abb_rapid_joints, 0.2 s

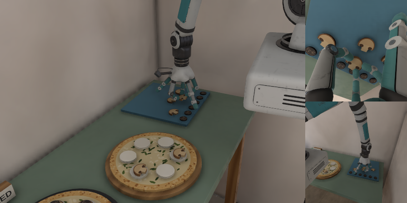R joints 33 55 104 0 21 78, 476 -267 40, 0 0 -100, -36 -93 0, 31, tips 0 -24 133, 110 -36 132, 14 18 133, -14 19 133, -107 -35 134. Torso joints 859. Base. Camera 107 694 574, 41 -78 -47, -89 -44 -5
MoveAbsJ [32.8,55.2,103.8,0.4,21.1,78.2], vmax, fine, tool0;
g_MoveTo 30.6;
Set_thumb [0.0,-23.6,132.7];
Set_index [110.4,-35.6,131.6];
Set_middle [13.6,18.3,132.6];
Set_ring [-14.0,18.8,132.7];
Set_little [-107.3,-34.6,134.3];
Set_torso [859.1];
Set_base [0.0,0.0,0.0];

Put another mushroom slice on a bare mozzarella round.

MoveAbsJ [31.8,52.3,106.7,0.3,21.2,75.3], vmax, fine, tool0;
g_MoveTo 28.9;
Set_thumb [0.0,-22.5,132.9];
Set_index [111.1,-35.6,131.0];
Set_middle [12.9,18.1,132.2];
Set_ring [-13.3,18.3,132.1];
Set_little [-110.3,-35.6,131.4];
